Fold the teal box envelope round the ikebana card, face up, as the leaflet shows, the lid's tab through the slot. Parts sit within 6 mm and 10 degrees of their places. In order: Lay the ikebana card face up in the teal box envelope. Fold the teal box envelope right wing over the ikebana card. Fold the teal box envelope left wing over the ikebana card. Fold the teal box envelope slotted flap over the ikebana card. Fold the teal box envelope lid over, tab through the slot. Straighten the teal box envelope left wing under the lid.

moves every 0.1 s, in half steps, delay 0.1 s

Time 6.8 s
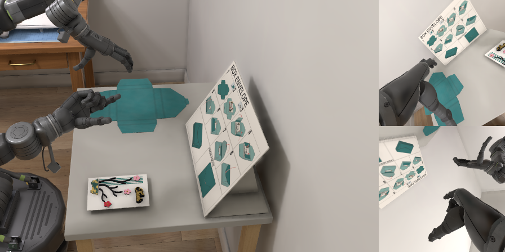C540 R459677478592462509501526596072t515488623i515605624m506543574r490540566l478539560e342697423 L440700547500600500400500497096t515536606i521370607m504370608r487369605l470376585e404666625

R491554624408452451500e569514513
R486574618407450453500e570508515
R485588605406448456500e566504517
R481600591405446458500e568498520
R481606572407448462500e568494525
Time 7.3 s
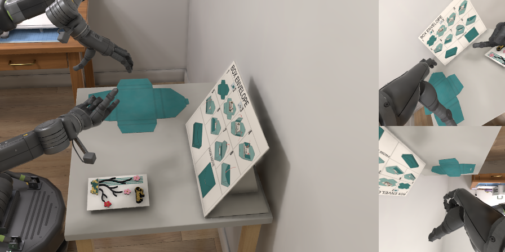C540 R455696507557464573493587549072t515488623i515605624m506543574r490540566l478539560e358698427 L440700547500600500400500497096t515536606i521370607m504370608r487369605l470376585e404666625

R485610550409448466500e561488524
R489610529408450468500e562484527
R494606507407450473500e558482527
R501596487409454477500e554478529
R506584469411458480500
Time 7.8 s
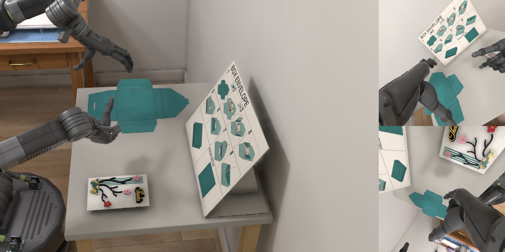C540 R451724513517521596512597477072t515488623i515605624m506543574r490540566l478539560e372695433 L440700547500600500400500497096t515536606i521370607m504370608r487369605l470376585e404666625

R513568455414462483500
R517554444415466485500
R521536438420470487500
R523518433423476490500
R523504433429480492500
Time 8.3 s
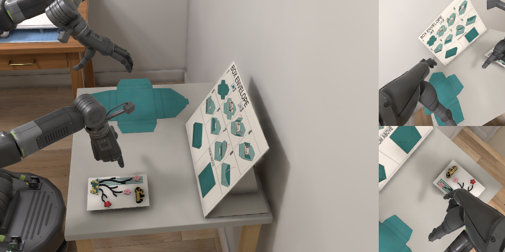C540 R455738498500576565535561429072t515488623i515605624m506543574r490540566l478539560e381689440 L440700547500600500400500497096t515536606i521370607m504370608r487369605l470376585e404666625

R524492435434484494500
R522482440438486494500
R521476447446490495500
R517472453453494497500
R514472461459496496500
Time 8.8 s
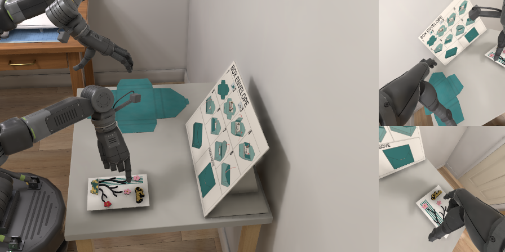C540 R460736482498598522545520413072t515488623i515605624m506543574r490540566l478539560e387684445 L440700547500600500400500497096t515536606i521370607m504370608r487369605l470376585e404666625

R512470468465496496500
R509476476472498497500
R505480482479498498500
R501486488487500499500
R500490496
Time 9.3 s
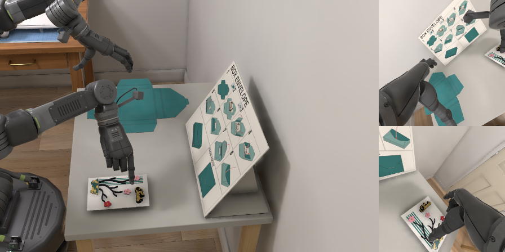C540 R463731475500600501547501412072t515488623i515605624m506543574r490540566l478539560e388681448 L440700547500600500400500497096t515536606i521370607m504370608r487369605l470376585e404666625

hold
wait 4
R495496504
hold
hold
hold
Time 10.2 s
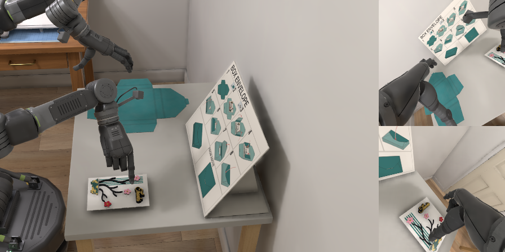C540 R462731475500600500547500412072t515488623i515605624m506543574r490540566l478539560e389680448 L440700547500600500400500497096t515536606i521370607m504370608r487369605l470376585e404666625

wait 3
R497502503t500501501i500494502 L502516519500514500500
R497508503t500507502i500487502 L510534537500528500500
R497512503t500512501i500484498 L514548553500538500500
R499512503t500512501i500488496 L514548553499540498500
R498514501t500509499i500491489 L513548549499540498500
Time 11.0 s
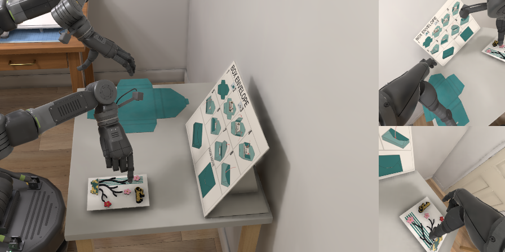C540 R462732476500600500547500412054t515497625i515589624m506543574r490540566l478539560e389681448 L442706554500600500401500515096t515536606i521370607m504370608r487369605l469376585e404674637

R497514499t500508495i501489485 L512548547499540498500
R498514501t500510488i501490487 L512546547499538498500
R498512501t500511483i501490493 L514546551499538498500e481544565
R499514503t501510487i501493499 L514546551500538500500
R496514502t501511493 L514548551500538500500
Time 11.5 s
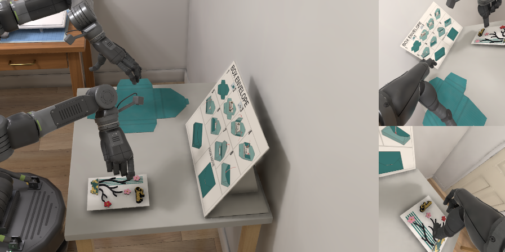C540 R462736475500600500547500412029t516514611i516573608m506543574r490540566l478539560e389683448 L446718565502600500411501546096t515536606i521370607m504370608r487369605l469376585e400685653

R498514501t500501499i500498499 L513548549500540500500
R498512501t500506498i501492497m500500498r500500498l501500498 L514548551499540498500
R499512503t500502500i500499500m501500500r500500501l501500500 L514546551499538498500
R497514503t501504500i500501501m500500501r500500501 L514548553499538498500
R496514502t501500500i500502501m500500501l500500501 L514548551500538500500
